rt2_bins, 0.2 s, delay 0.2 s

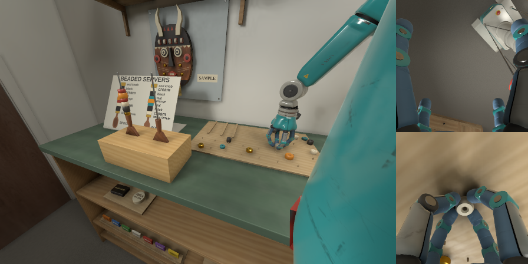R 199 -633 821, -1 0 -100, -46 89 0, 17, tips 0 -12 124, 17 0 124, 0 18 124, -17 0 123. L 454 161 1274, 0 0 -100, 0 -100 0, 126, tips 0 73 123, 73 0 123, 0 -73 123, -73 0 123. Base. Head -49 26. Camera 137 -69 1102, 59 -68 -44, -75 -66 0

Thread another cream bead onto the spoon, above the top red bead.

0 128 128 132 128 128 128 229 128 131 127 126 128 127 128 124 127 130 128 127 128 128 128 128 128 128 0 128 128 128 128 128 128 128 128 128 128 128 128 128 128 128 128 128
